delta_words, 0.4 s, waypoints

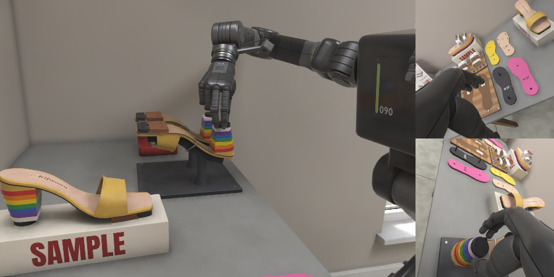R 39 178 809, 0 100 -1, -25 -1 -97, 43, tips 15 18 124, 23 76 126, 6 76 125, -10 40 65, -22 38 59. L 272 27 382, 0 100 0, 94 0 33, 96, tips 15 12 123, 21 -106 124, 4 -106 125, -13 -107 122, -28 -104 102. Base. Camera 343, 0 27 96, 100 -1 0

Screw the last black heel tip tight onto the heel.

R right 0 ccw 43 close 13t500506500i500490500m500493500r500501500l500501501 L right 0 B500500500
